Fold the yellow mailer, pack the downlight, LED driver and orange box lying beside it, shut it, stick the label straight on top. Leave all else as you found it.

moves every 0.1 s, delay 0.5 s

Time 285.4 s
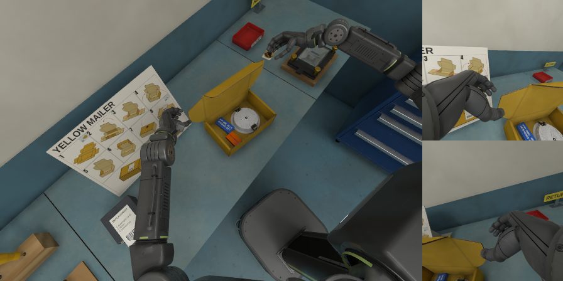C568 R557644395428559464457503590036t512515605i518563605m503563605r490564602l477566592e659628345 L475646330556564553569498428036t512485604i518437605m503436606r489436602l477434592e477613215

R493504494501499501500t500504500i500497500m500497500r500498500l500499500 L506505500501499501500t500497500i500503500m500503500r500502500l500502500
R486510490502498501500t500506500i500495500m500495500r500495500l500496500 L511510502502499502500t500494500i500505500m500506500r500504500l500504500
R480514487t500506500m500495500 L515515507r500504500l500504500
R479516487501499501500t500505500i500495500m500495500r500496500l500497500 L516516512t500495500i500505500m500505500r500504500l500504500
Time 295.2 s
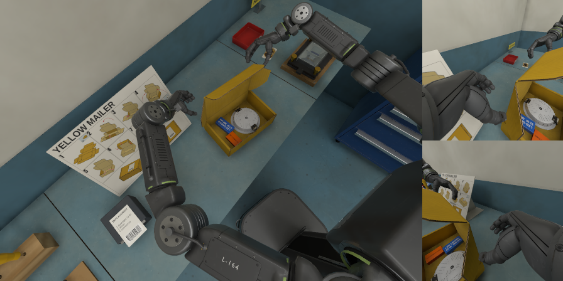C568 R542651390474576440409502542050t512508605i518571605m504570606r489571602l477573592e622622350 L482651343564576512520498402050t513492604i517429605m503430606r490429602l477427592e484619244

R505500477 L520500491
R502501476 L522501493
R499502477e515507498 L522502496e498501493
R495503478500500500500 L522503499e499500497
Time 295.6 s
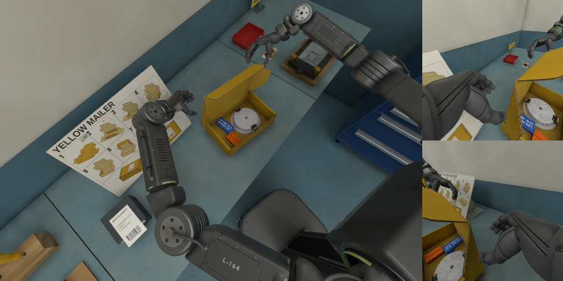C568 R542651390474576441409501541050t512508605i518571605m504570606r489571602l477573592e622622350 L482651343564576512520499402050t513492604i517429605m503430606r490429602l477427592e484619244

R493502480 L520502501
R492502482 L519502503t501499500
R492503485t502501500 L517503503501500500500
R493504487501500501500 L515504503502500501500
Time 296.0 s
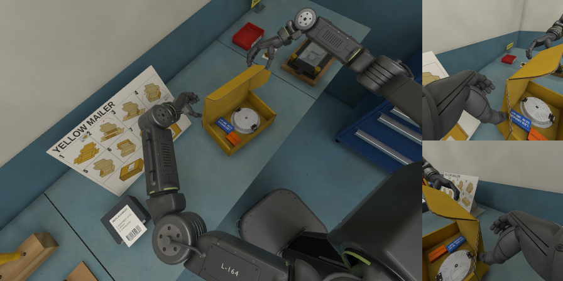C568 R543651384473577442409499542050t512508604i518571605m504570606r489571602l477573592e630627350 L487651341562577513519500402050t512492604i517429605m503430606r490429602l477427592e483620240

R496505489502501502500 L511505501t502498500
R500506490504501503500t502503500 L509506498503500502500t502497500
R505508489506500505500 L509508493506499504500
R509509487508500507500t502504500 L511510487509500507500
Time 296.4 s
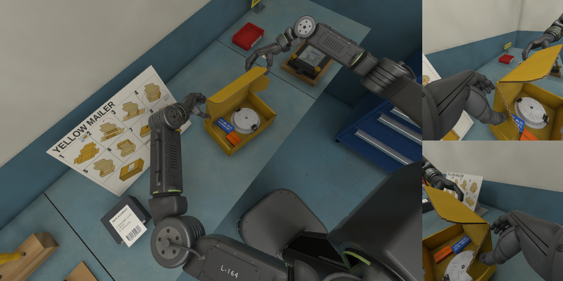C568 R540652378473577442409499542051t511507604i518571605m504570606r489571602l477573592e633628349 L494652341563577512519500402051t512493604i517429605m503430606r490429602l477427592e482620239

R513512484510500508500 L513511483511500509500t502497500
R515513481512500510500 L514512481513500510500t502497501
R516515480514500511500 L514514480514500510500
R516517481515500512500 L514517479515500511500t502498501
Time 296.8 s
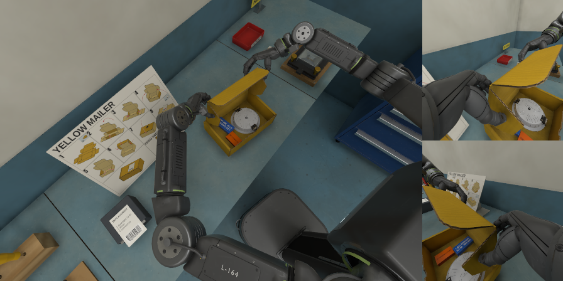C568 R539653374472578444409497542052t512506604i518571605m504570606r489571602l477573592e634630348 L498654342562578514519503402052t512494604i517429605m503430606r490429602l477427592e483621238

R515519482515500512500t502501501 L514519480515500511500
R514520483515500512500 L513520481515500511500t502499500
R513520484514500511500i500498501 L512520484514500511500i500502501
R511519487513500510500t502501500i500498500 L511519486513500510500
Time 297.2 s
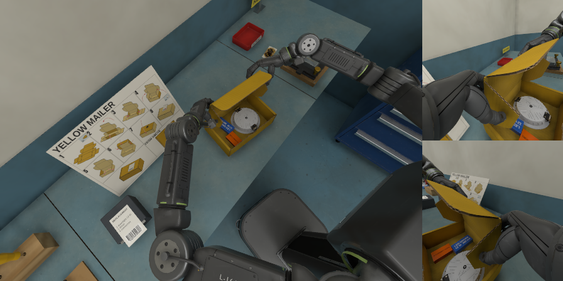C568 R542657370465581452410485541049t512509604i518571605m504570606r489571602l477573592e643635346 L501657338554581523518515403050t512492604i517429605m503430606r490429602l477427592e481624230

R509517489511500508500t502500500i500497500 L509518489511500508500t502500500
R506515492509500507500 L507515491509500506500i500503500
R504510495 L504510495506500504500t501499500i501500500r500502500l500502500
Ri499497500 Lt501492499i500502499m500503499r500504500l500504500
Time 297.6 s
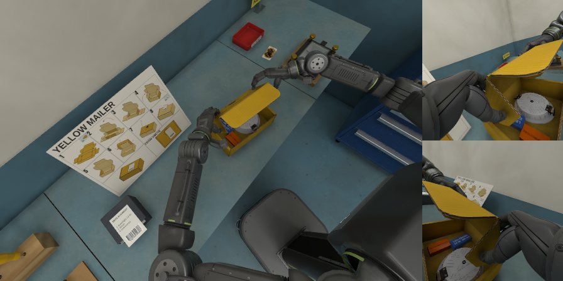C568 R547663365453582467413465536049t513509605i518572605m504570606r489571602l477573592e655640340 L505663332543582537515534407049t513491605i517428605m503430606r490429602l477427592e481628220

R501502499t502501500 L501502499i500502500
Lt501492499i499503500l500503500
Li499504500m500504500r500503500l500503500
hold
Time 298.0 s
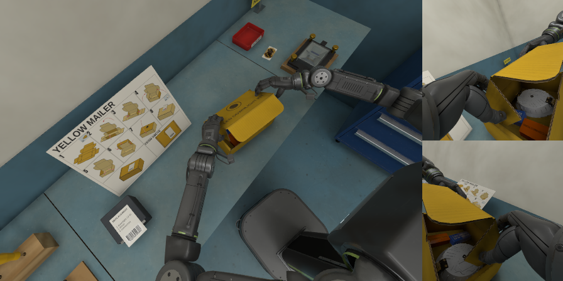C568 R550669361445580478418452530050t513508605i518572605m504570606r489571602l477573592e661645335 L508669328535580548511548413050t513492605i518428606m503429606r490429602l477427592e483633214

R506494499500502497500t502495500i500503501m500507500r500506500l500505498 Lt501497500
R516483500501505491500t502494500i500504501m500506500 Lt501498500i500502500
R522468496501509486500t502494499i500505500 Lt501499500r499500500
R522455489501513483500t500497499l500502500 Lt501499500i500501500m500502500
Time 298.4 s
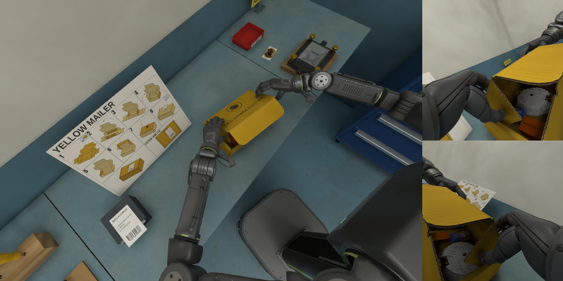C568 R550670361443580480419450529050t513508605i517571605m504571606r489571602l477573592e661646334 L508670328533580551509551414047t512488604i518427605m503430605r490432602l477431592e484634213

R512453479501514483500t499499500 Lt501500500
R496458469502513483500
R478469461504509484500
R463482456505505485500t499501500 Li500501500
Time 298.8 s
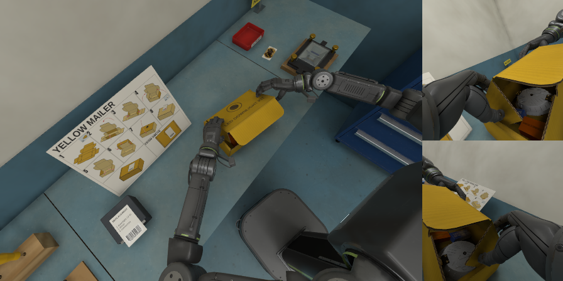C568 R552669361446582481418453531057t513504605i517574606m504575606r489575602l477576591e664643335 L508670328533580551509551414045t512488604i517428605m503431605r490434602l477434592e484634213

R454492454505502487500 Lt502500500
R450499452505501488500e423505512
R457507461504500490500e438493512 L495496501497499502500
R471518477e463491508 L484489502491497504500t501500500
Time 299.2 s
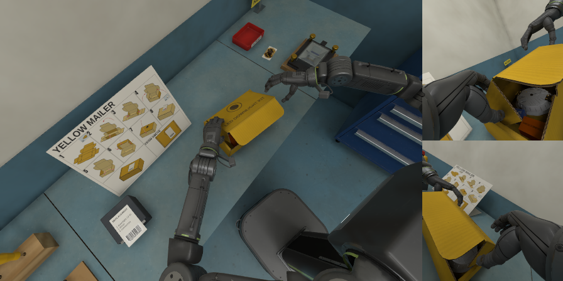C568 R557655355461591489415469542062t514501604i517577606m504576606r489577602l477579590e667634339 L508670328533580551509551414047t511489604i518428605m503430605r489434602l477434592e484634213

R485522491502500497500 L475484511486497507500
L473484523482498510500
R500508500 L476487536481501512500t500503500m500497500r500495500l500495500
L481492544480503513500e502477565
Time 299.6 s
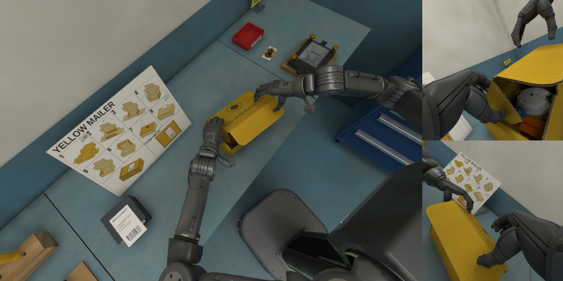C568 R544651341476597496413480544062t513502604i517577606m504576606r489577602l477578591e645639343 L508671328533580550509550414047t512489604i518428605m504431605r489434602l477434592e484634213

R501501500 L492497550482507513500
L506503556485511514500l500497500
Ri500499500 L519509559488514514500
L527514561490516514500l500499500
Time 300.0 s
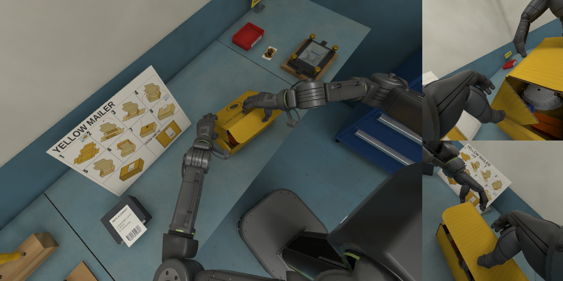C568 R536657335482598499412484544062t512502604i517577606m504576606r489577602l477578591e636638345 L501667331527588540509539408046t513489604i518429605m503432605r489434602l477434592e482630218

L528522554492515512500
L525532540495512510500
L519538523497507507500
L513539506
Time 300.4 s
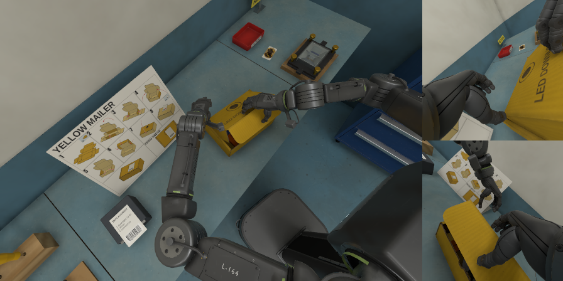C568 R536658335482598499412484544062t513502604i517577605m504576606r489577602l477578591e636638344 L496667346516597519498519402050t513492604i518429605m503429605r489429602l477428592e484624241

L508530497500501502500
Ri501499500 L505518494
hold
hold
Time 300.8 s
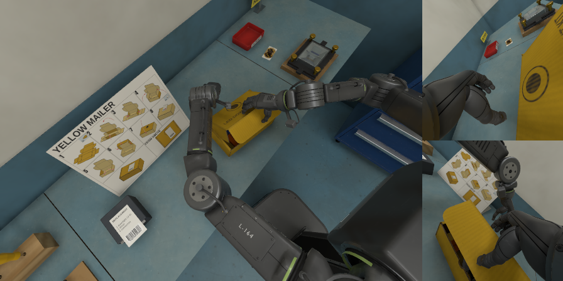C568 R536658335482598499412484544062t513502604i517577605m504576606r489577602l477578591e636638344 L504673365505600506479507402050t513492604i518429605m503429605r489429602l477427592e500623266

hold
Ri500498500 Lt501500501
Rt499501501
hold
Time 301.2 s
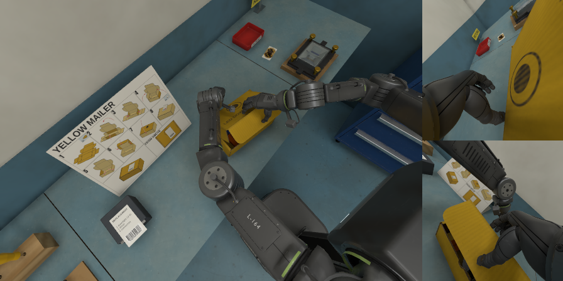C568 R536658335482598499412484544062t513502604i518577605m504576606r489577602l477578591e636638344 L507684366501600504476505403050t513492604i518429605m503429605r489429602l477427592e506627269

R500500499
Ri499499500
Rt500504500i499496500m500499499r500496500l500496501 Lt501501500
Rt500506500i500495500m500498499r500494500l500494501
R500500499
Rt500506500i500495500m500498500r500496500l500497500 Lt502501499
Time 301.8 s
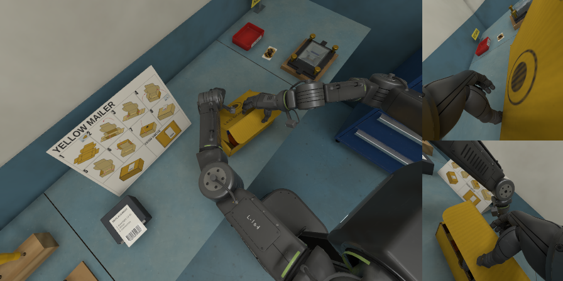C568 R536657335482598498412484544062t513502605i518576605m504576606r489577602l477578591e636638344 L507685366501600505476505403050t512492605i518429605m503429605r489429602l477427592e506627269

Ri500495500m500498500r500497500l500498500
R500500499t500505500i500494500m500498500r500497500l500498500
Rt500505500m500498500l500498500
Rt500503499r500498500l500498500
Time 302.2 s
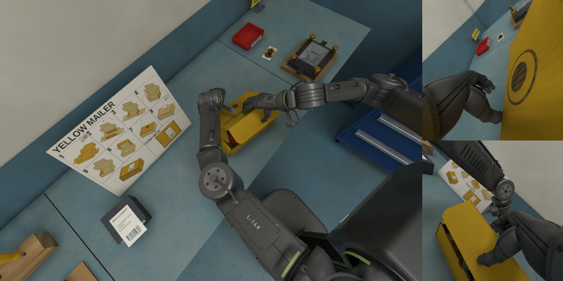C568 R536658335482598498412484544059t513503605i518575605m504575605r489573602l477573592e636638344 L507685366501600505476505403050t512492605i518429605m503429605r489429602l477427592e506627269

R499501500502499502500r500498500l500498500
R498503502504499504500t499501499m500499500r500498500
R497506503507499506500t499500500i500497500 Lt500501500
R497509504509500507500 Lt500501501
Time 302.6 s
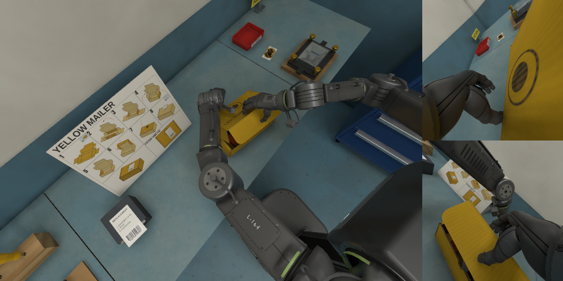C568 R536658335482598498412484544054t513506605i518573605m504573605r489569602l477570592e636638344 L507685366501600505476505403050t513492604i518429605m503429605r489429602l477427592e506627269

R497512504510500508500i500499500
R497514504511500508500t498501500
R498516503512500509500
R498518502512500509500t498503500i500498500m500499500r500498500l500498500 Lt501500500
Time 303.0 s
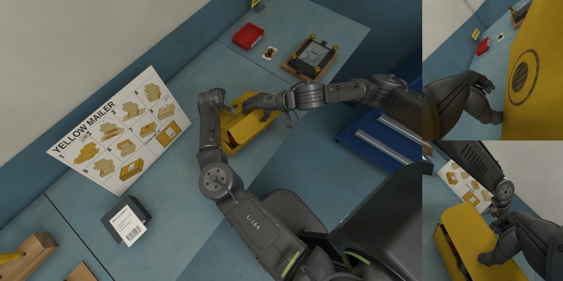C568 R535658336479598501412481543053t514505604i518571605m504572605r489567602l477568592e636638344 L507685366501600505476505403050t513492604i518429605m503429605r489429602l477427592e506627269

R500519501511500509500
R501520500509500507500t498501500i500504500m500503500r500509500l500503501 Lt501500500
R502520498508500506500t498499500i500508500m500506500r500512500l500512499
R502520497506500505500t498498500
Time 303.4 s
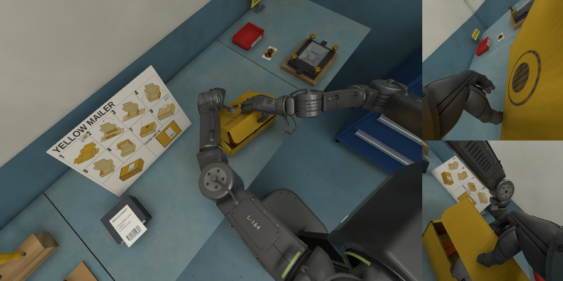C568 R534661338471595511414469540054t514504604i518570605m504571605r489566602l477568592e639642342 L507685366501600505476505403051t512493605i518429605m503429605r489429602l477427592e506627269

R502519496505500504500
R503517496t497500500 Lt503500499
R505512495498500498500t497501501
R507506494493500494500i500499501e500492507
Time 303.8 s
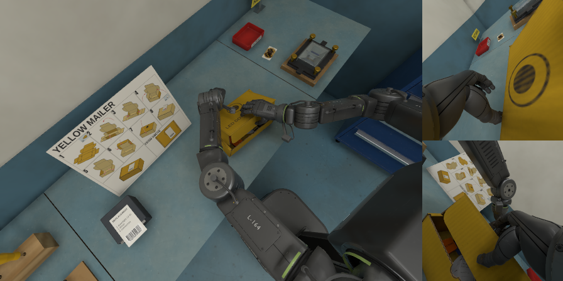C568 R534667338462590522417457536056t514503604i518571605m504572605r489569602l477569592e642647338 L507685366501600505476505403050t511492605i518429605m503429605r489429602l477427592e506627269

R507503494489499491500t497503501 Lt503502500
R505502495487499489500
R503506496485499488500t498503500i500494501
R502508496485500488500t501501500i500493501m500497501
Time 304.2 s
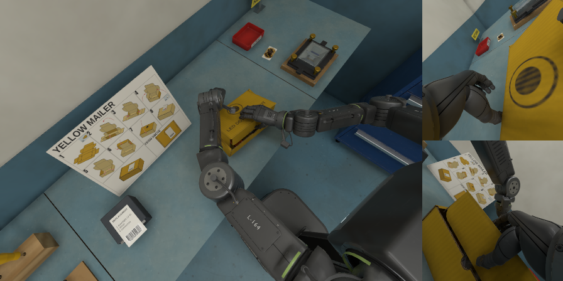C568 R534673337459587526419452534064t514500604i518578605m504576605r489577602l477578590e645651333 L507685366501600505476505403049t512491604i518429605m503429605r489429602l477427592e506627269

R502510497486500489500i500493501 L500499498
R501510498488500490500m500497501
R501511498490500491500t501499499i500496500m500497500
R501510499492500493500m500496500 Lt500501501
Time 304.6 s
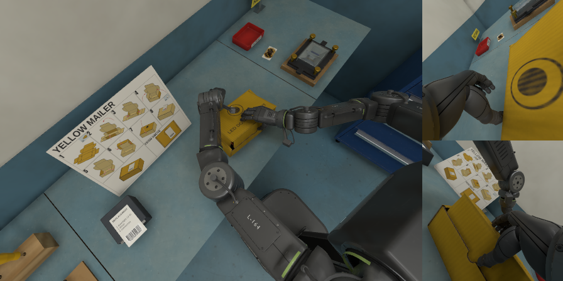C568 R537674335468593515415464539065t511502605i518581605m504579605r489577602l477579590e645648336 L507685366501600505476505403050t513492604i518429605m503429605r489429602l477427592e506627269

R501510499494500495500i500501499 L499497500
R501508499i500503499 L497493502
R500506499i500503500m500495500 L497485503t499500500
L498486502t499499500
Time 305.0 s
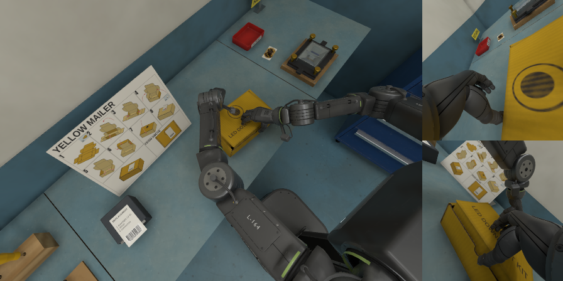C568 R537678334480598500412481543061t512503605i518575606m503578605r489577602l477579590e642646339 L507685366501600505476505403050t514492604i518429605m503429605r489429602l477427592e506627269

L499491500
R500499499500500500500 L500504498
Rm500494501
hold
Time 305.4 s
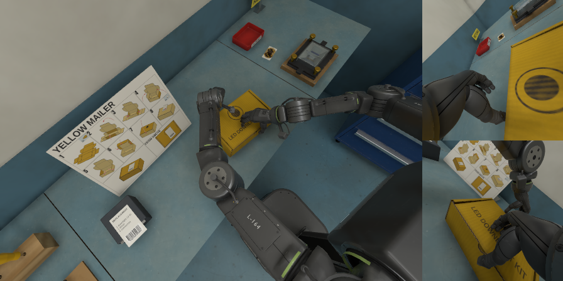C568 R538680334485599494411489544062t512502604i518575605m503578605r489577602l477579590e640645339 L506684366501600505476505403051t514493605i518429605m503429605r489429602l477427592e506627269

hold
R501500499
R501502499 L501494498
R502505500 L500484500
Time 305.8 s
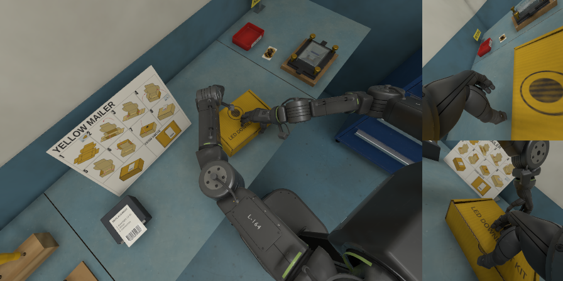C568 R538680334484599494411488544062t512502604i518576606m503578605r489577602l477579590e640645339 L506682367501600505476505403051t513492605i518429605m503429605r489429602l477427592e506626270

R502503500499500499500 L499470500500499500500
R502494499m499497501 L499457500
R502482498501500500500m499497501 L500457499
R503467496506500504500 L501470499
R504464494509500506500m500502500
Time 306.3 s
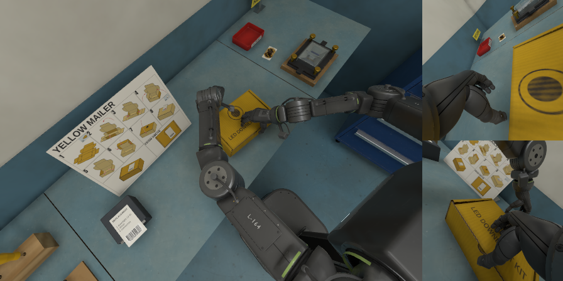C568 R538680334484599494411488544061t512502604i518576606m504575605r489577602l477579590e640645339 L506683367501600505476505403051t513492605i518429605m503429605r489429602l477427592e506626270

R504474495507501505500m500503500
hold
R501497498501500501500
R500499499
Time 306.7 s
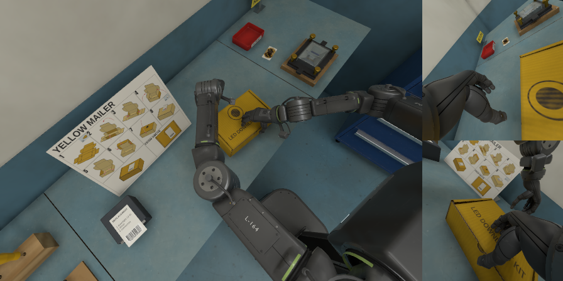C568 R538679334485599494411489544060t512502604i518576606m503574606r489577602l477579590e640645340 L506671367501600505477505403051t513492605i518429605m503429605r489429602l477427592e502621269

hold
hold
Lt500501500i500498501m500499500r501501500
Lt500507500i501492501m500495500r501511497l501505501
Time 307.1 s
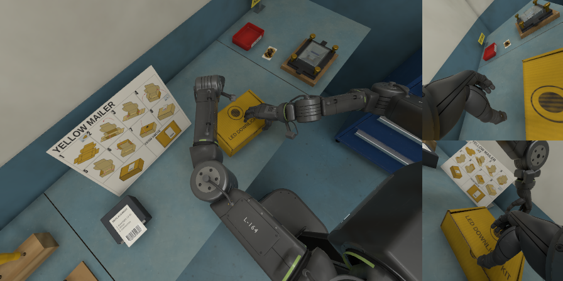C568 R539670333479598502412480543061t512502604i518576606m503576606r489577602l477579590e642643340 L506668367501600505477505403051t513492605i518429605m503429605r489429602l477427592e501620268

Lt500513499i502487500m501488500r501529484l503521497
Lt500516498i502488499m502484500r502536464l506539480
Lt500512498i501490498m502486500r502524460l504534463
Lt500507499r501510472l502517464
Ll500502479
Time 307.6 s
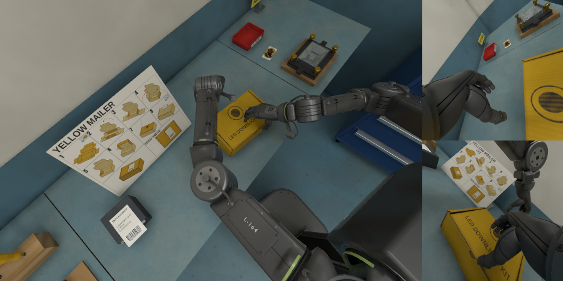C568 R539670333479598502412480542061t512502604i518576606m503576606r489577602l477579590e642643340 L506668367501600505477505403052t513493605i518428606m503429605r489430602l477427592e502620268

Lr500500498l500500493
Lr500499497l501500496
Lr500500498l501500498
Lr500500498 B496507508
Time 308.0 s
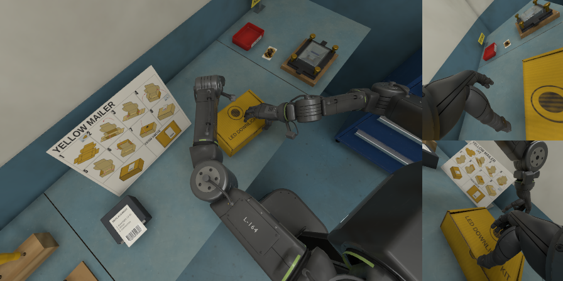C568 R539670333479598502412480543061t512502604i518576606m503576606r489577602l477579590e642643340 L506668367501600505477505403080t513509603i520413605m505412606r492466564l482468565e502620268

Lr500500499l500500499 B489521523
B482535538
B477543547
B476544548
B479539542
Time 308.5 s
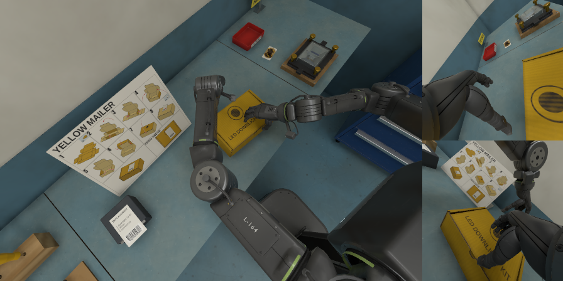C568 R539670333479598502412480543061t512502604i518576606m503576606r489577602l477579590e642643340 L506668367501600505477505403080t513510603i519411604m505411606r491466557l482468551e502620268

B486527530
B494512514
hold
hold
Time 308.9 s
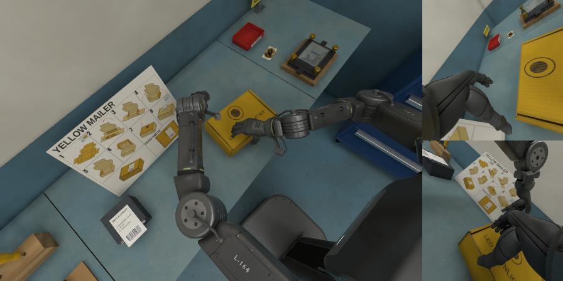C568 R524670313479598500408480534061t512502604i518576606m503576606r489577602l477579590e625643330 L487668344501600505486505401080t513510603i519411604m505411606r491466556l482467550e492620245

hold
L499498495501500500500
hold
hold
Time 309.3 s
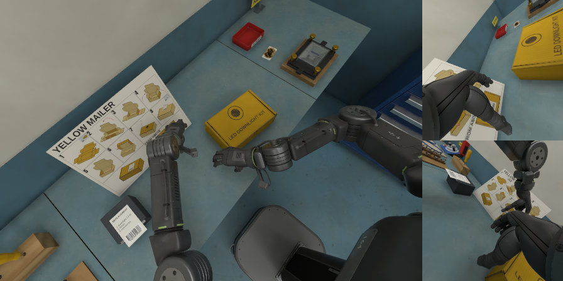C568 R510669292479598499405480525061t512502604i518576606m503576606r489577602l477579590e611643320 L472667319501600506496506400080t513510603i519411604m505411606r491466556l482467550e487620223

hold
hold
hold
hold
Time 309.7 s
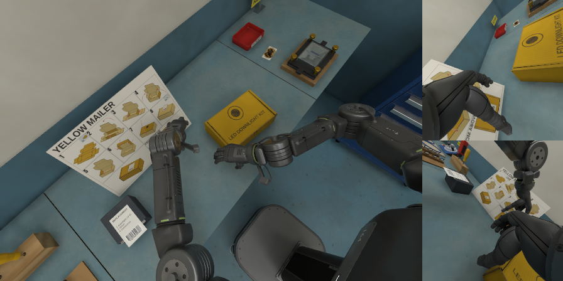C568 R511670294479598498405480525061t512502604i518576606m503576606r489577602l477579590e611643320 L472668321500600505495505400080t513510603i519411604m505411606r491466556l482467550e486620223

hold
L494495477505495502500t500495501i500509501m500505500
L488492456510490504500t500489501i500515501m500511500
L484490438513486505500t500489501i500514501m500511500
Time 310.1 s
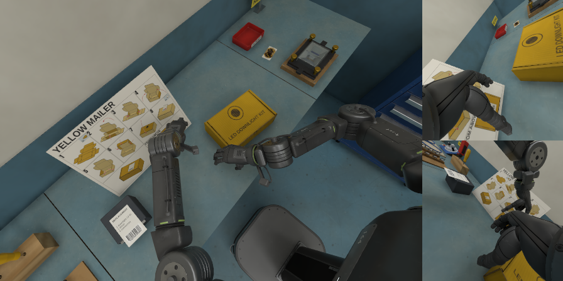C568 R511670294479598498405480525061t512502604i518576606m503576606r489577602l477579590e611643320 L472668321500600505495505400080t513510603i519411604m505411606r491466556l482467550e486620223

L484489432515485505500t500488500i501512500m500511500
L485488432515485505500t500489500i500511500m500512500
L485489433515485505500t500488500i500511500m500512500
L485490434515485505500t500488500i500511500m500512500
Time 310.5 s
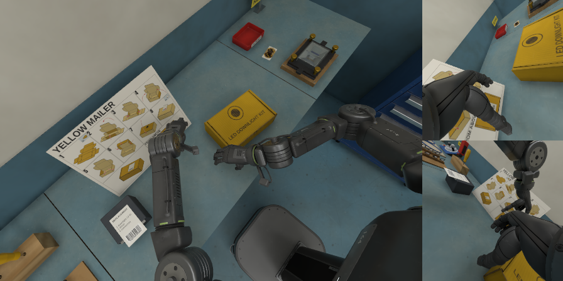C568 R511670294479598498405480525061t512502604i518576606m503576606r489577602l477579590e611643320 L472667320500600506496506400080t513509604i519413605m505411605r491466556l482467550e485620221

L484492434515485505500t500489500i500505500m500512500
L484494434514485505500t500491500i500505500m500506500
L484496435514485505500t500497500m500505500
L484499436514485505500t500501500i500501500m500501500
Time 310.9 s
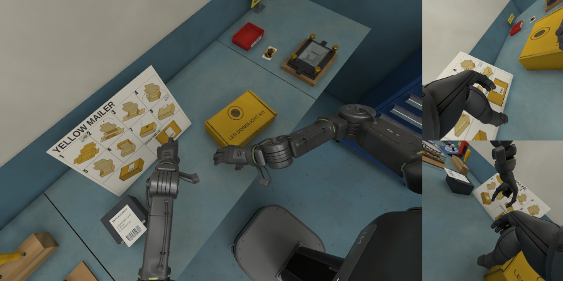C568 R511670293479598498405480525061t512502604i518576606m503576606r489577602l477579590e611643320 L466664299491597521512522403054t513495605i520431605m505426606r491466556l482467550e475624193

L484501437514485506500t500493498i500505499m500506498r500500499l500500499
L484503438514485506500t500498500i500500499m500501500l500499500
L484505438514485506500t500494499i500503499m500503499e529497448
L485506438514485506500t500502501i500498501m500498501l500500501e530494452
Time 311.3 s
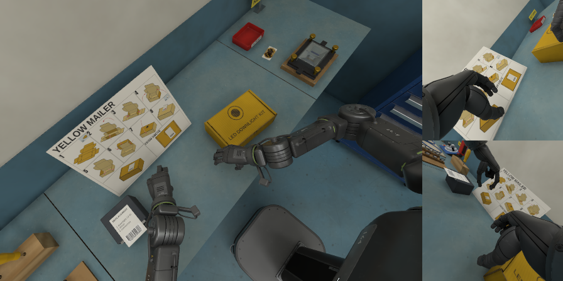C568 R511670294479598498405480525061t512502604i518576606m503576606r489577602l477579590e611643320 L460661278480591535527540412029t513482605i520440606m505440606r491466556l482467550e476628167

L485506439514486506500
L485506439514486506500
L486506442513486506500
L490504458509490504500
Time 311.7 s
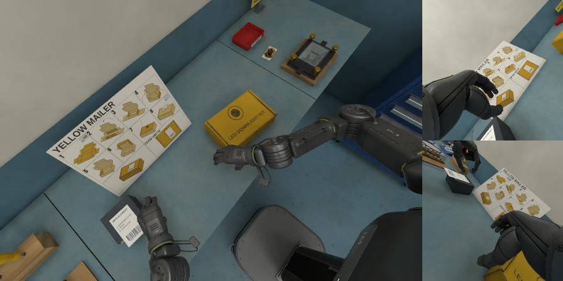C568 R511670293479598498405480525061t512502604i518576606m503576606r489577602l477579590e611643320 L454661257468583545538555426020t513477604i520445605m505444605r491466555l482467550e485629145

L495502477
L498501491
hold
hold
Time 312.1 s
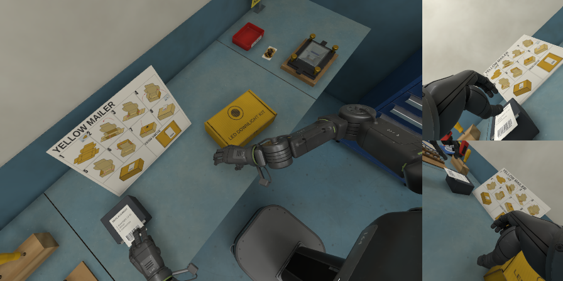C568 R511670293479598498405480525061t512502604i518576606m503576606r489577602l477579590e611643320 L448663237455573551545568443024t513479605i520443606m505442605r491466555l482467550e495627130

hold
L499514501505499505500e515531506
L496529503509499509500e531558514
L494543505512499511500e536569524
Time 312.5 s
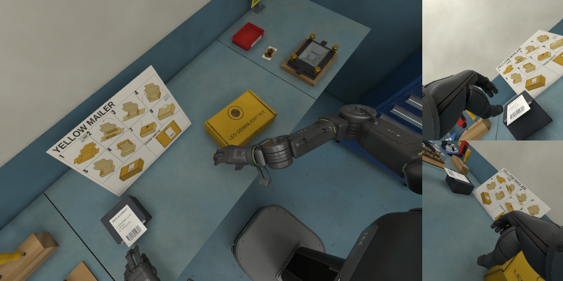C568 R511670293479598498405480525061t512502604i518576606m503576606r489577602l477579590e611643320 L446663226448567553547574452024t513479605i520442606m505442606r491466555l482467550e501627124

L494546507511500512500
L494539511509501510500
L492526514506501507500
L489513515504501504500
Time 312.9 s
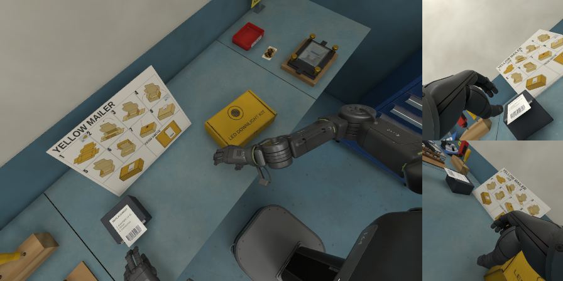C568 R511670293479598498405480525061t512502604i518576606m503576606r489577602l477579590e611643320 L445664226447566553547575453024t513479605i520442606m505442606r491466555l482467550e502629125

L487505515
L486501515
L487500514
L491499510
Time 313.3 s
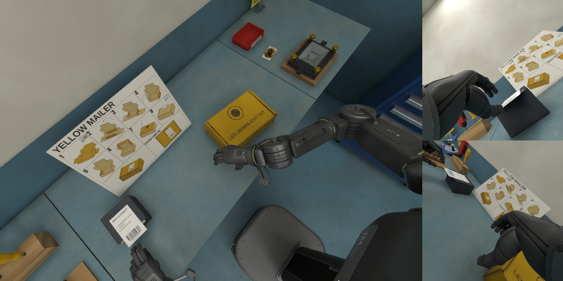C568 R511670293479598498405480525061t512502604i518576606m503576606r489577602l477579590e611643320 L442678228439551560537586464024t513479605i520442606m505442606r491466555l482467550e511648133

hold
hold
hold
hold
